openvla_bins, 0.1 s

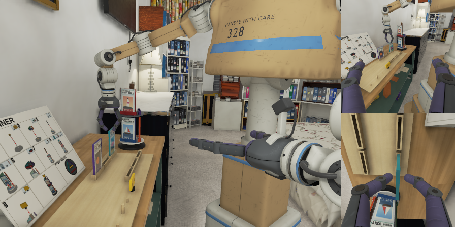R -273 65 1071, -2 96 27, -100 -3 3, 21, tips 0 -19 146, 0 19 146. L 115 50 476, -42 -11 90, 91 -6 42, 126, tips 0 75 146, 0 -74 147. Base. Camera 1223, 3 -98 -18

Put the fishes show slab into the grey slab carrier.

128 132 129 128 128 128 43 128 128 128 128 128 128 128 128 128 128 128 128 255 128 128 128 128 128 128 128 128 128
